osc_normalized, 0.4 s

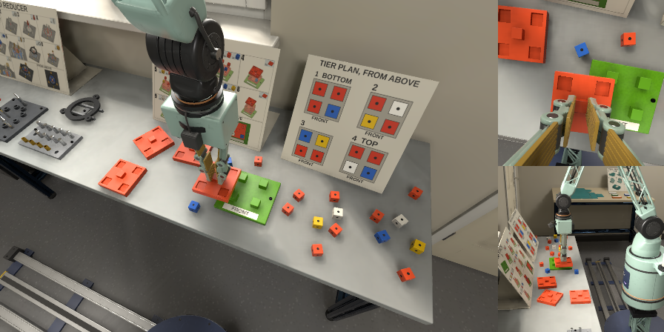R 538 24 93, 0 3 -100, 5 -100 -3, 19. Camera 247 -213 619, 53 26 -81, 38 -92 -4

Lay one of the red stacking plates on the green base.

[0.113, -0.404, -0.038, 0.007, 0.011, -0.055, 0.87]
